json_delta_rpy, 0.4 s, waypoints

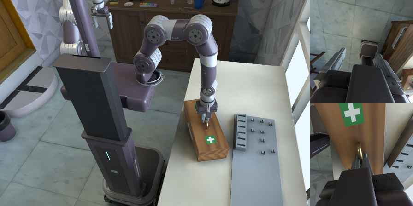R 31 -473 116, 0 0 -100, 38 -93 0, 11. L 493 245 337, 0 0 -100, 0 -100 0, 94. Base. Camera -760 -489 1045, 66 23 -72, 26 -96 -7

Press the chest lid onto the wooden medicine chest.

{"right": {"position": {"x": 0.4, "y": 2.1, "z": -14.5}, "rotation": {"roll": 0.3, "pitch": -0.1, "yaw": 0.0}, "grip": 0.00}, "left": {"position": {"x": 0.1, "y": -0.2, "z": 0.1}, "rotation": {"roll": 0.1, "pitch": 0.0, "yaw": 0.0}}, "base": {"forward": -0.3, "left": 0.0, "turn_left": 0.0}}
